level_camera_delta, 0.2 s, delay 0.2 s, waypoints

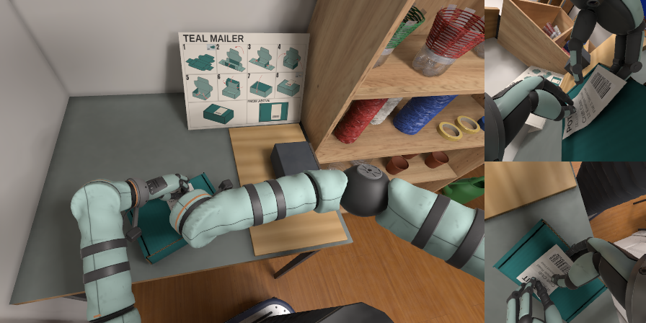R -63 556 220, -44 59 68, 32 81 -50, 27, tips 13 20 104, 17 61 105, 3 56 105. L -93 569 279, 30 93 24, -73 38 -57, 0, tips 14 -34 104, 18 -46 105, 3 -47 105. Base. Camera 654, 9 82 56, 99 -11 0

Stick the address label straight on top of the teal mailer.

R502499496500499500502t500500500i500499500m500508501 L499505500500499501512t497512503i500499500m500500501 B500500500
